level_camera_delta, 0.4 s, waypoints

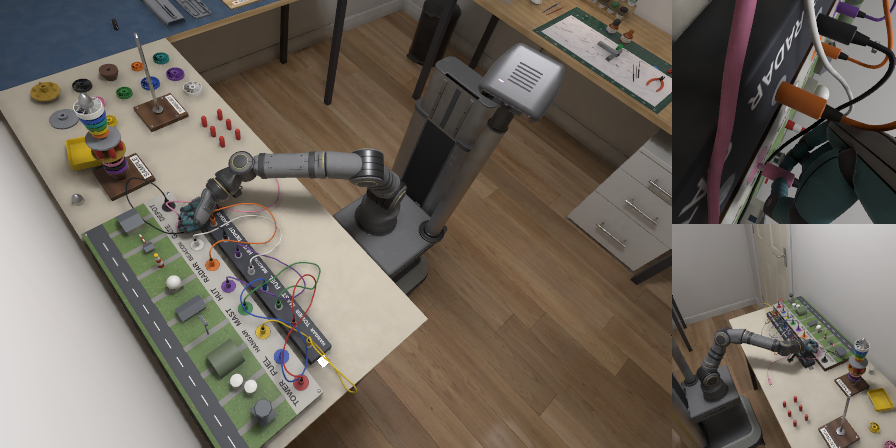R -280 938 575, -89 45 -6, 6 -3 -100, 0, tips 14 31 90, 15 49 92, 5 38 53. Base. Camera 987, 11 84 53, 99 -13 0

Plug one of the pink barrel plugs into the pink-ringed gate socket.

R500509499501500500500t505525482i506477481m500500501
